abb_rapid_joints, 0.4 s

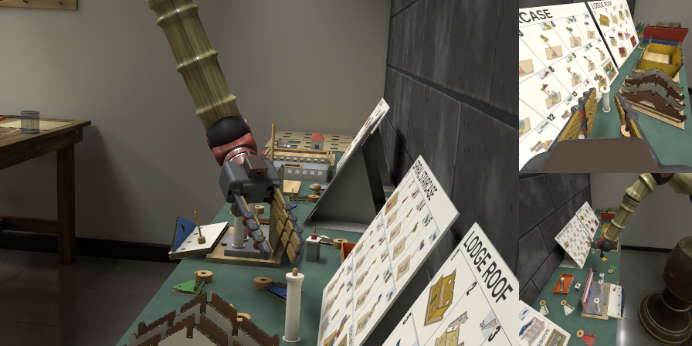R joints 13 57 2 95 83 -53 -29, 680 -374 134, 16 -85 -50, -98 -18 -1, 37. Torso joints 261. Camera 420 -1356 441, 22 96 -19, 98 -21 4
MoveAbsJ [12.9,57.1,2.2,95.3,82.8,-53.2,-28.5], vmax, fine, tool0;
g_MoveTo 37.3;
Set_torso [261.2];

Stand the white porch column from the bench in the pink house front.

MoveAbsJ [14.1,59.4,2.5,93.1,81.4,-52.8,-28.1], vmax, fine, tool0;
g_MoveTo 44.3;
